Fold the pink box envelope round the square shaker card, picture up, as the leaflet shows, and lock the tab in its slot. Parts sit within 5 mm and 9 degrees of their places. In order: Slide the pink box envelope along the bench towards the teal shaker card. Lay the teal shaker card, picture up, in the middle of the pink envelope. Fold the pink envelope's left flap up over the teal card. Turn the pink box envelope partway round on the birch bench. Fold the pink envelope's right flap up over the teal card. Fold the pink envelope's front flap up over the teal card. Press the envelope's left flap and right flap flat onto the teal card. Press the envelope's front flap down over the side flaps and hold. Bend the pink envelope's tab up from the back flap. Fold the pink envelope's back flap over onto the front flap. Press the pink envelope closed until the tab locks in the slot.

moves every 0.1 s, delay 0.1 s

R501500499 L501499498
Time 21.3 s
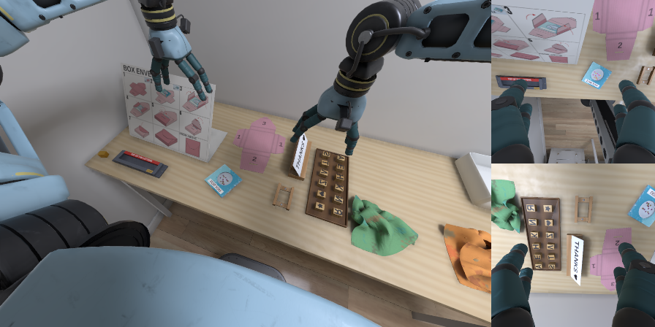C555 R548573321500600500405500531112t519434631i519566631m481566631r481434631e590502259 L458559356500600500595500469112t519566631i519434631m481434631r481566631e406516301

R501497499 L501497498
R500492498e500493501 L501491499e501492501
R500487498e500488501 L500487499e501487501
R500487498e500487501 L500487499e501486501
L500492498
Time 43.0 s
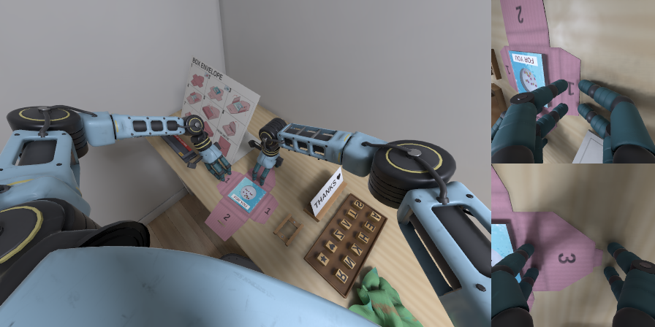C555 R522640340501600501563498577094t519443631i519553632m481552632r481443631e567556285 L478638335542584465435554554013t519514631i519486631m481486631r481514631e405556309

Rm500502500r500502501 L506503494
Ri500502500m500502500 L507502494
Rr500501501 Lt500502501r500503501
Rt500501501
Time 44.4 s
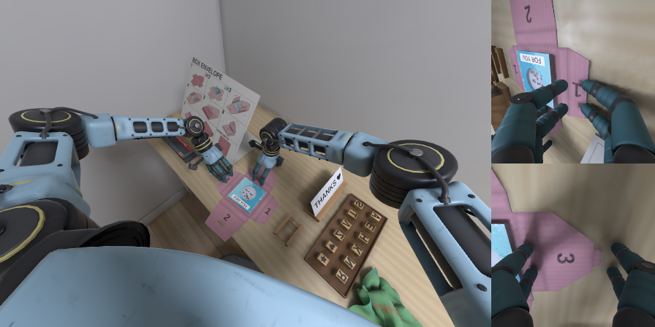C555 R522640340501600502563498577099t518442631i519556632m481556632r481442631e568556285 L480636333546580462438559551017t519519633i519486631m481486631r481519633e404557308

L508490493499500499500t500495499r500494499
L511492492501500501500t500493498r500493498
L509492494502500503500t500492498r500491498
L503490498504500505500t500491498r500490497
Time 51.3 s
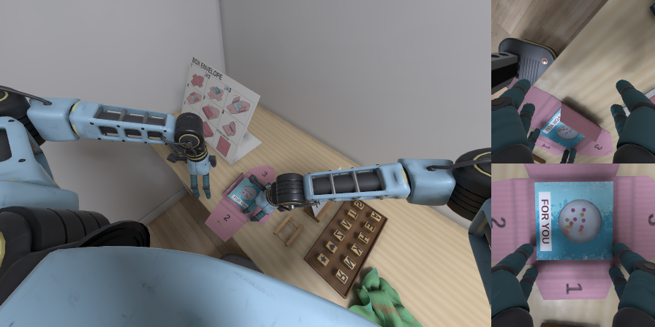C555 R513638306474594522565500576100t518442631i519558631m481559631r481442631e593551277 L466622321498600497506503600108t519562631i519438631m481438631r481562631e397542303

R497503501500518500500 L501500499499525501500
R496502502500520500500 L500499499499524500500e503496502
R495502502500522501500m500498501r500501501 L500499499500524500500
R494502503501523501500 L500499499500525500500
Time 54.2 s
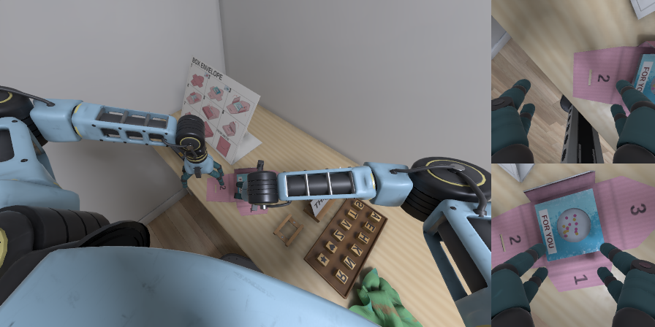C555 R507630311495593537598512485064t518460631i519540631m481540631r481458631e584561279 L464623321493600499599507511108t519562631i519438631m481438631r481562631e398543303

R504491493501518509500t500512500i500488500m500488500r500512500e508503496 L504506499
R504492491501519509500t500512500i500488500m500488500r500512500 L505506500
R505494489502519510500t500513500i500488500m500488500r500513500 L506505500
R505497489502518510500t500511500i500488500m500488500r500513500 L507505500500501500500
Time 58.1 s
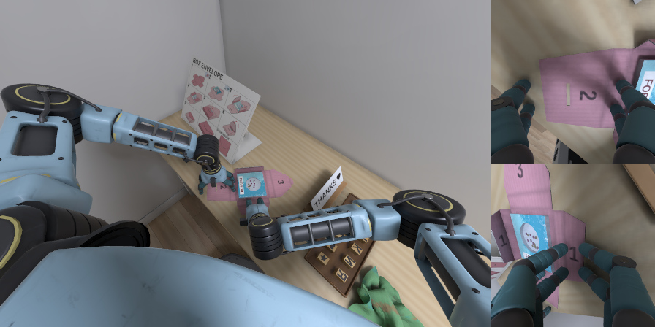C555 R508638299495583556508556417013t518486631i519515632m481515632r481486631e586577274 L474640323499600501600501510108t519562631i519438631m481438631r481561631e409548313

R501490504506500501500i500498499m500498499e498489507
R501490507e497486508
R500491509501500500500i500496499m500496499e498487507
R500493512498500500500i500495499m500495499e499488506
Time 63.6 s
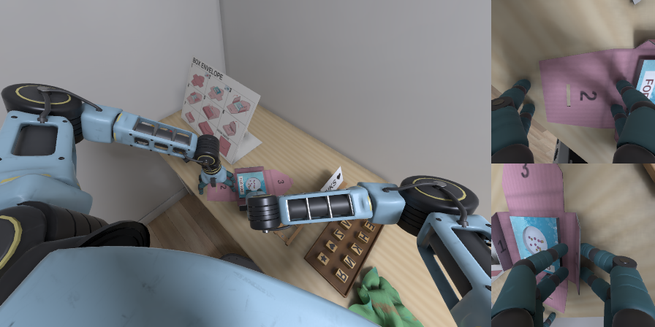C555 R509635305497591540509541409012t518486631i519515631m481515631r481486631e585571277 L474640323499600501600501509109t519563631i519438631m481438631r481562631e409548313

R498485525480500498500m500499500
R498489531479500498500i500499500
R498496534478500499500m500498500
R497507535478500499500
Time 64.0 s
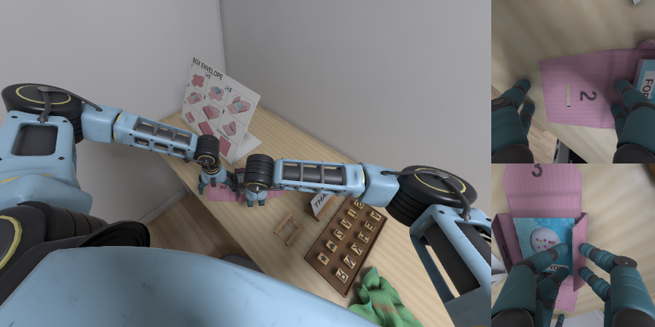C555 R508631313500599517510517402013t518486631i519515631m481515631r481486631e581567280 L474640323499600501600501509108t519562631i519438631m481438631r481562631e409548313

R497515533480500499500
R499514520486500499500
R501508505m500498499
R502502492
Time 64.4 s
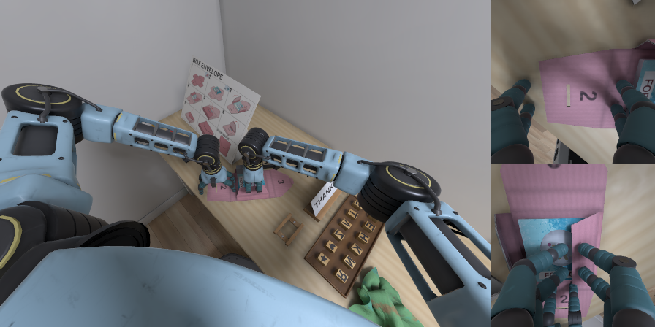C555 R507635322501600495510495401012t518486631i519514631m481514631r481486631e570568283 L474640323499600501600501509108t519562631i519438631m481438631r481562631e409548313

R503499485 Lt500493503
R503501482
R503504481m500501500
R503506485m500501501
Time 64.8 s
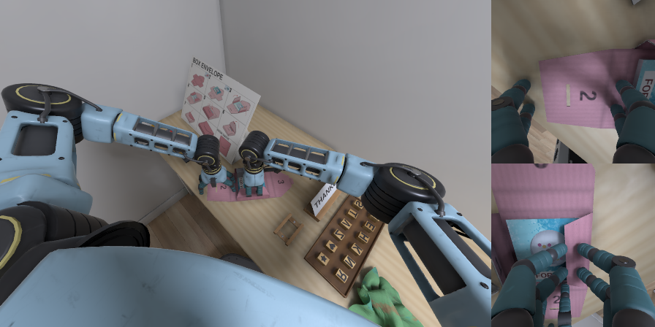C555 R507635317501600495510495401011t518485631i519513630m481512630r481485631e572568282 L474640323499600501600501509108t519562631i519438631m481438631r481562631e409548313

Ri500503501m500502501 Lr500507498
R502497496m500503502
R502486499502500500500i500504502m500503502 L500508499
R501475500504500501500m500503501 L500500499t500493502
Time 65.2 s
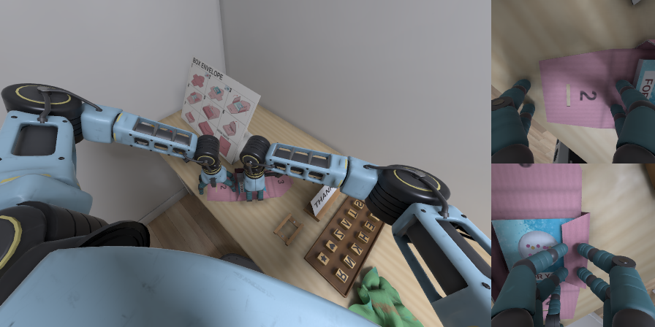C555 R508635314501600495510495401011t518486631i519514631m481513631r481485631e574569282 L474640323499600502600501509108t519562631i519438631m481438631r481562631e409548313

R501470500505500501500i500501500m500501500 L500491499
R501477499i500499500 L500489499
R501487498 Lt500495501r500505498
Rm500499500 Lt500502499r500497501
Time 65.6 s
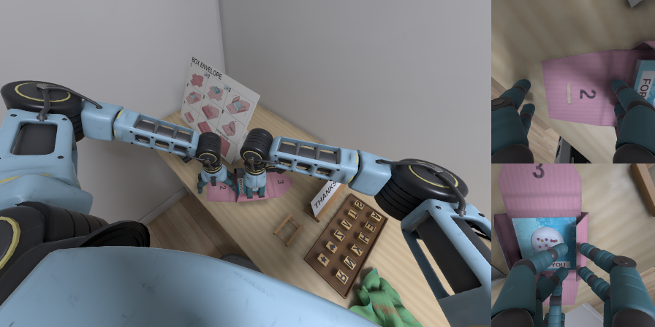C555 R507626313500600500510500400013t518486631i519515632m481515631r481485631e576564281 L473637322495600500599505509102t519556633i519438631m481438631r481567630e409547312

Lt500505498r500495501
Lt500506498
Lr500497501
hold
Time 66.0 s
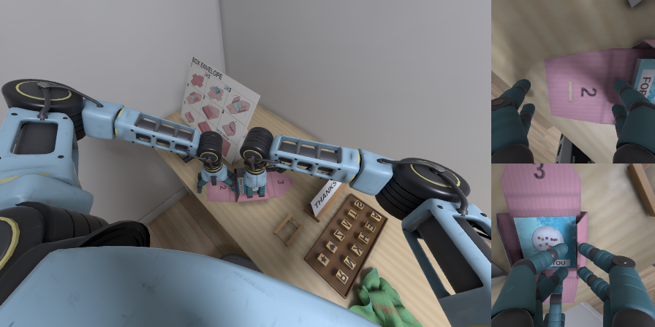C555 R507625313500600500510500400012t518486631i519514632m481514631r481485631e576564281 L473637322493600500599507509107t519561631i519438631m481438631r481563631e410546313

R500500498
R499500497
hold
hold
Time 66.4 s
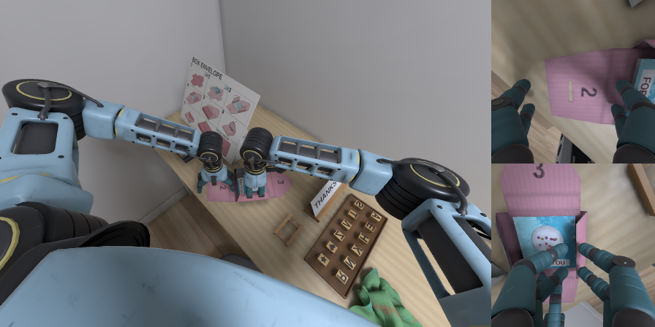C555 R507625313500600500510500400012t518486631i519514632m481514631r481485631e576564281 L473637322493600500599507509108t519562631i519438631m481438631r481562631e410546313

hold
R501497499503493503500t500505500i500494500m500494500r500505500 L499498498t500494500i500506500m500506500r500494500
R502494500505486506500 L498497498500500499500t500488500i500512500m500512500r500488500
R504492501507481508500t500505500i500493500m500494500r500505500 L497496498500500497500t500488500i500512500m500512500r500489500
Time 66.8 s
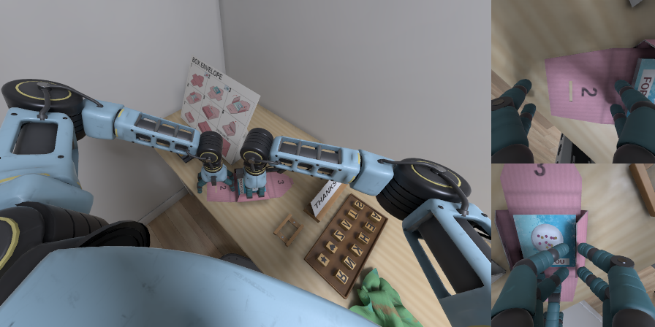C555 R507625313498600501514501401007t518489631i519512632m481511632r481487631e577564281 L473637322493600500599507509101t519558631i519441631m481441631r481559631e410546313

R505493503508480509500t500505500i500493500m500494500r500505500 L497495499501500494500t500488500i500511500m500511500r500489500
R506494505508479510500t500505500r500505500 L496495499501500492500t500488500i500511500m500511500r500489500
R507496506508479510500t500502499i500497499m500497499r500502499 L495495499501500491500t500488500i500511500m500511500r500489500
R508498506507479509500t500505498i500492496m500493497r500506497 L495494499501500491500t500488500i500511500m500511500r500489500
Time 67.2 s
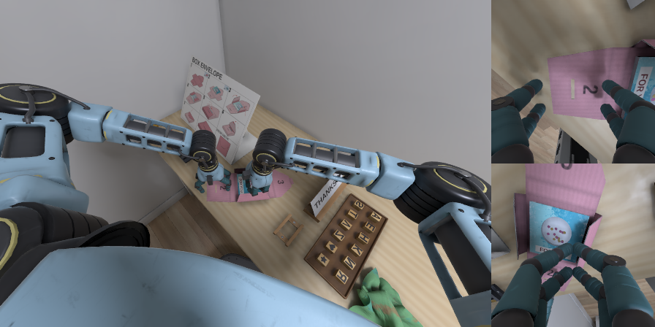C555 R508623314488599508533511406000t518493632i519507632m481506632r481492632e584563279 L472635322499600500600501509075t519544631i519453631m481453631r481547631e405546310

R508499507507479509500r500507497 L495494498501500491500t500488500i500511500m500511500r500489500
R508500508508479509500i500493497 L495494498501499491500t500488500i500511500m500512500r500489500
R508501508508479510500r500506498 L495494498501499491500t500495500i500512500m500512500r500488500e480506479
R508502508508479510500 L495494498501500492500t500496500i500505500m500505500r500495500
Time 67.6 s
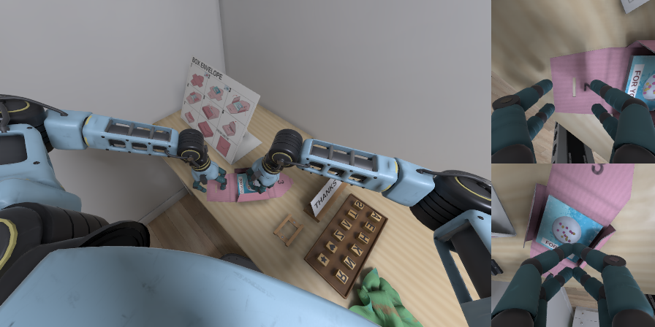C555 R510622318474596512556525421000t518494631i519506632m481505631r481493631e591564275 L470633321511599501599489510044t519528631i519468632m481468631r481533632e398547303

R508502508508479510500t500504498i500494497 L494494498501500492500i500505500m500505500r500494500
R508503508508479509500 L494494498501500491500t500494499i500507498m500507498r500493498
R508503508508479509500t500503498r500505498 L494495499501500491500t500499499i500502499m500502499r500498499
R508504507508480509500i500494497e509505490 L494496498501500491500t500501500i500501500m500501500r500499500
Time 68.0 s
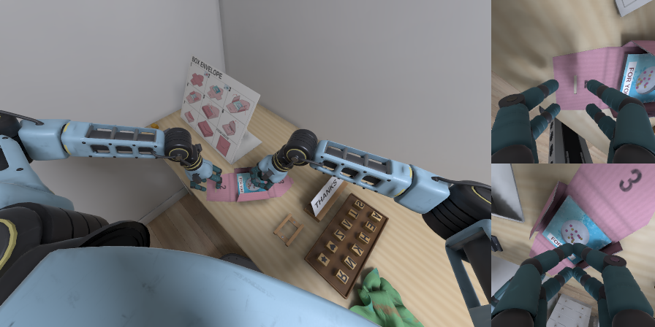C555 R512623321460591512570538439000t518494631i519506632m481505631r481493631e596566271 L468630321521598502597479510032t519523631i519475631m481476631r481525631e391548296

R507505507508479510500 L494496498501500491500
R507506507508479510500m500495498 L493498498501500491500
R506507507508479510500t500503499i500495498 L493499498501500491500
R506506507508479509500 L494502498501500491500
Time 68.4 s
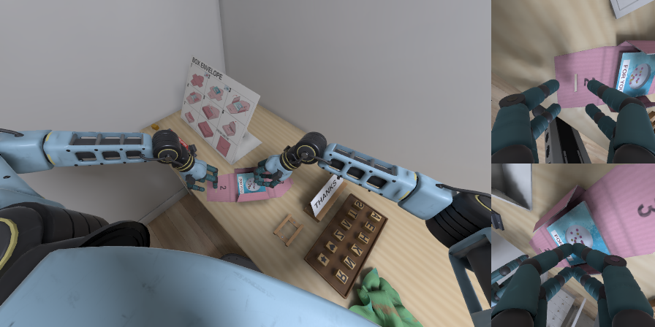C555 R514625323448585508577551461000t518493631i519506631m481505631r481493631e599569268 L466630321531595503594468509034t519525631i519475631m481475631r481525631e386549288

R506507506508479509500 L495504498501500491500
R505507505508479510500r500504498 L497506498501500491500
R504508504508479510500t500503499 L498506499501499491500
R503508502508479510500 L499505499501499491500
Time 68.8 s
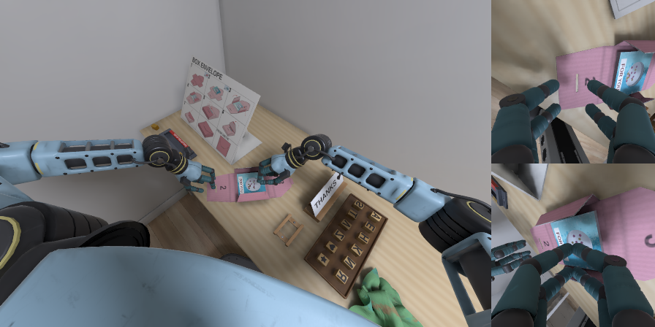C555 R516627326438578501577562486000t518493631i519506631m481505631r481493631e598574266 L465632321541591504591458509034t519525631i519475631m481475631r481525631e383550282

R503509501508480509500t500502499i500496498 L499505499501500491500
R502514500506486506500 L499505499501500491500
R501520500m500496498 L499505499501500492500
R500521499 L500504499501500494500
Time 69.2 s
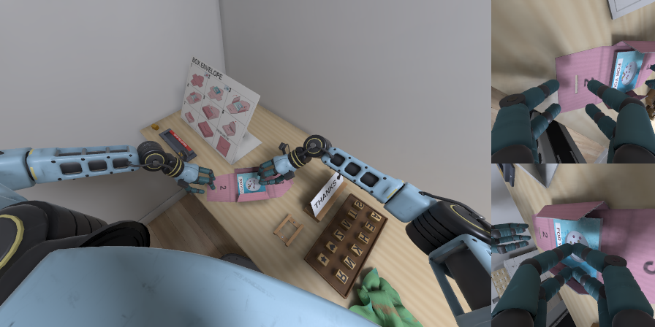C555 R516631326431572493572569506000t518493631i519506631m481505631r481492631e595578266 L464634321551586505586449509034t519525631i519475631m481475631r481525631e382551278

R501519499 L500504499
R500516499r500504498 L501506499
R501513499 L503509499
Rm500496498 L505508499
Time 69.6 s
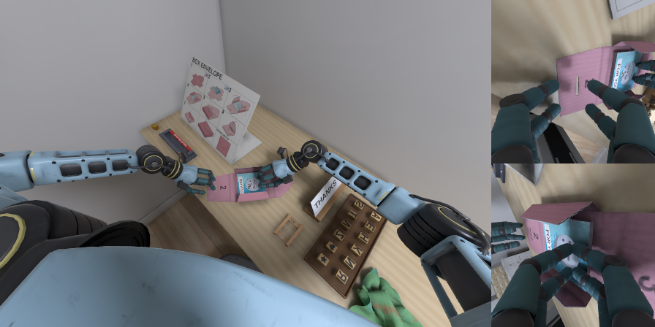C555 R516637326431572493572569507000t518493631i519505631m481504631r481492631e593581266 L465635321554584506583445508034t519525631i519475631m481475631r481525631e381551278

R500507498i500498499 L507505500
Rt500503498i500500499m500499499 L508502500m500499500
Rm500500499r500505497 L509502500
Ri500501500m500501500 Li500497501m500497501
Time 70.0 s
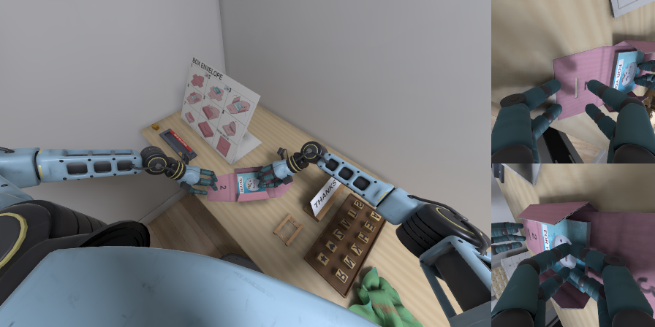C555 R517638327431572493572569508000t518491631i519502629m481502629r481490631e592581266 L466637322554584506584446508033t519525631i519477631m481477630r481525631e383551281

Rt500503499 L506502500
Rr500505498 Lm500498501
Ri500502501
hold
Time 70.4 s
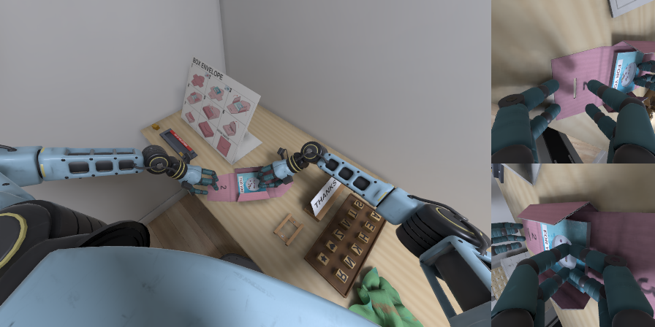C555 R517638327431572494572569508000t518490631i519502628m481502628r481490631e593581267 L467637322553584506584446508035t519525631i519475631m481475631r481525631e383551283

Rt500502499
Rm500502501 L504501500500500498500
L503497500500500496500
Ri500503501r500505498 L504491500500500494500m500499501
Rm500502501 L505484499m500501501
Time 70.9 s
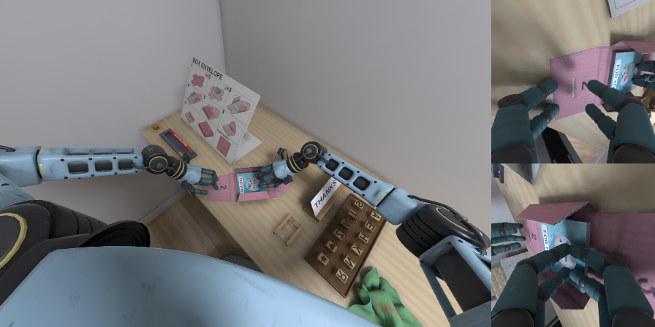C555 R517638327431572493572569508000t518490631i519502628m481502628r481490631e593581266 L467636322555584506583445509037t519525631i519473631m481473631r481525631e383551282

Rr500504498 L506478499501500496500i500503500
Rt500502499m500503501 L508476500i500505500m500505500
L511479500i500507499m500506499
L512482500i500508499m500508499
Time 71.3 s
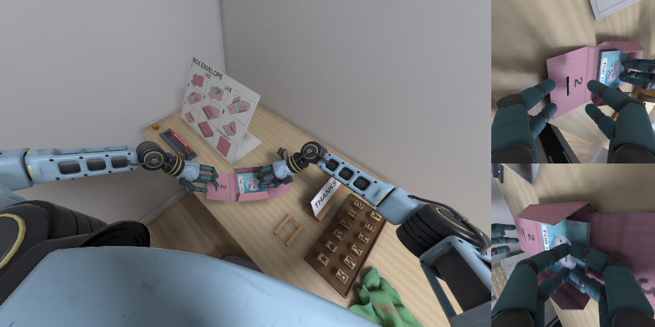C555 R517638327431572493572569508000t518490630i519502628m481502628r481489631e593581266 L469629322557582506581442509040t519525631i519469632m481469632r481525631e382551278

L514484500i500509498m500509498
R500504499i500504501 L514484501i500509498m500508498
L515485501m500507499
L516486501i500506499m500506499
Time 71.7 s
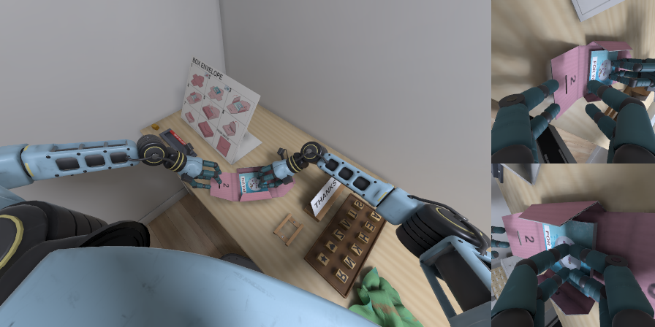C555 R517638327431572493572569508000t518490630i519502627m481502627r481489631e593581266 L472624322558581506581442509034t519525631i519475631m481475631r481525631e382550279

L508490500
L493497498500500500500
L479508497500500502500m500501500
L473521496i500498500m500498500
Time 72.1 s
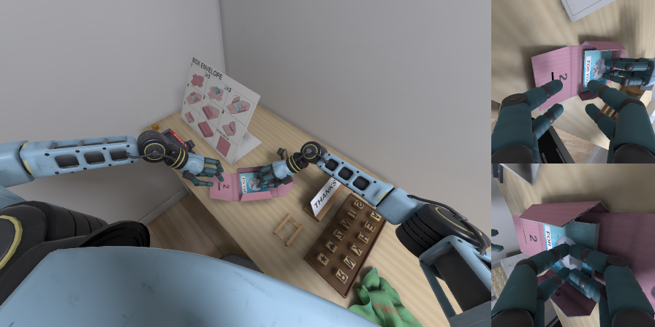C555 R516638327431572493572569508000t518490630i519502627m481502627r481489631e592581266 L473621322558581506581442509030t519525631i519479630m481479630r481525631e382550279

Rr500504499 L476531497500500503500i500496501m500496501
Rm500504502 L483538498499500503500i500496501
L490533498499500503500
Li500498500
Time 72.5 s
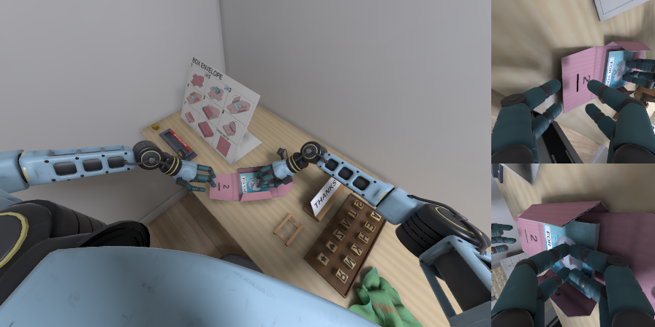C555 R517638327431572493572569508000t518490630i519502627m481502627r481489631e592581266 L465632321555583506583444509033t519525631i519476631m481476631r481525631e381551276

L498508499m500499500
hold
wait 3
Rr500503498
L501499500
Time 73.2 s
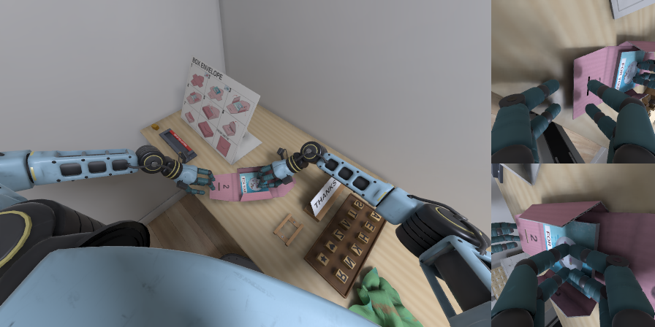C555 R516638327431572493572569508000t518490630i519502627m481502627r481489630e592581266 L464635321554584505583446509035t519525631i519475631m481475631r481525631e382551278

Rt500501499
hold
hold
Rt500502500
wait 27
Ri500503502
hold
hold
hold
hold
R500498498 L503500499
R501494499500499500500 L506501499501500500500
R505493499 L509502499
R510495500t500502499r500503499 L511502499
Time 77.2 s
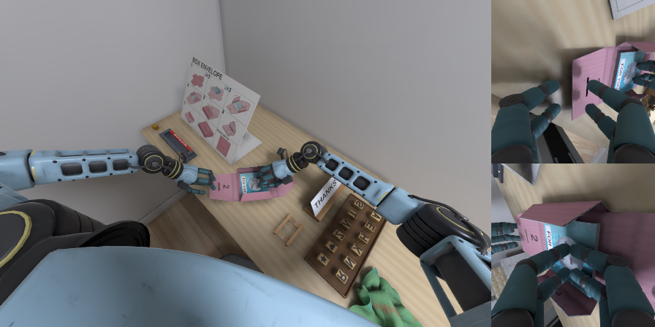C555 R516638326431572493572569508000t518490630i519504628m481503628r481489630e593581266 L465635321554584506583445509035t519525631i519475631m481475631r481525631e382551279

R509500499t500505498i500496498m500496497r500507497 L511501499
R505505499t500497501i500506502m500505502r500496502 L510501499
R502507499 L509501499
R501507499t500497501r500496502 L510501500
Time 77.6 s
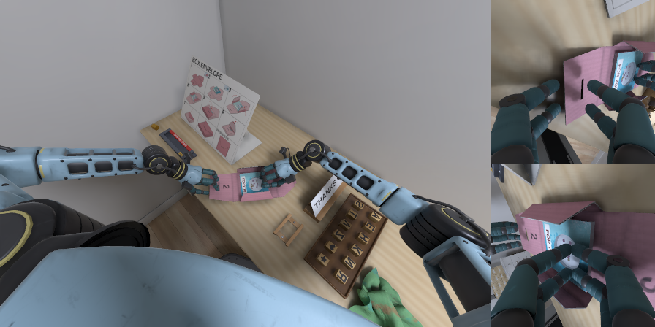C555 R519637326431572493572569508000t518491630i519505629m481505629r481491629e594581265 L468636321554584506583445509035t519525631i519475631m481475631r481525631e383551282

R500507499i500505503m500505503r500500501 L516500501
Rt500501500i500505503m500505503r500502500 L524499502
Rt500502500i500505503m500505503r500503500 L530496503
Rt500500499i500507502m500506502r500502498 L533493504
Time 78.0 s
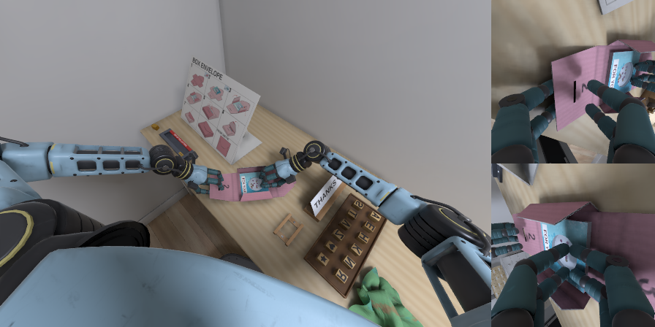C555 R519638327431572493572569508000t518488631i519503628m481502628r481488632e593581266 L473636322554584506583446509035t519525631i519475631m481475631r481525631e385551287

Rt500503497i500502500m500502500r500507496 L532489503
Rt500507496i500497498m500497498r500512493 L528485502
Ri500497499r500512495 L521481501
Rt500500501i500505503m500505503r500502499 L516478501
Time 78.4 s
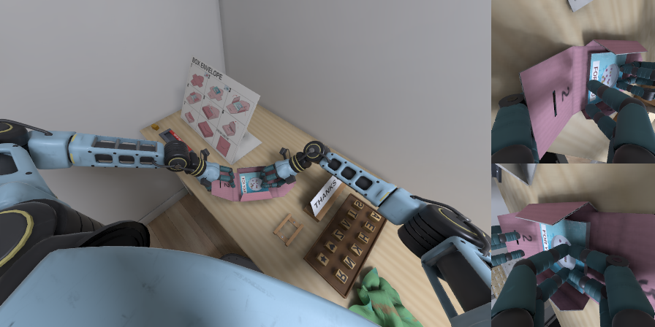C555 R519639327431572493572569508000t518489629i519501626m481501626r481490630e593581266 L484633323554584506583446509035t519525631i519474631m481475631r481525631e391552295

Rm500506503 L516473501500500499500i500501500
R500503498i500506503 L517470501500500497500
Rt500501499 L523473501501500490500
Ri500505503r500503499 L528479502502500484500
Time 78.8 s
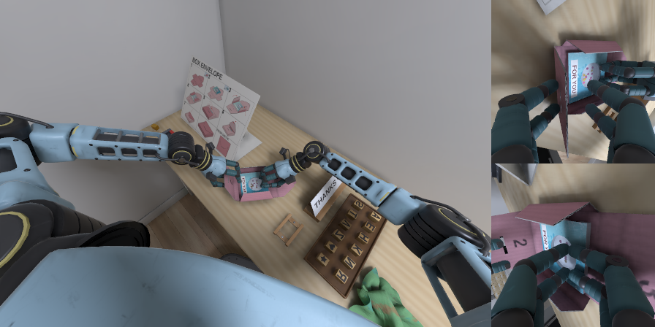C555 R519639327431572493572569508000t518488631i519502626m481501626r481489630e593581266 L489625324555583506583445509035t519525631i519474631m481474631r481525631e392550297

Rt500502499 L531488503503500479500i500502500m500502499
L530497503502500478500i500501500
L518510501e506507507
L504521500501500494500e506507506
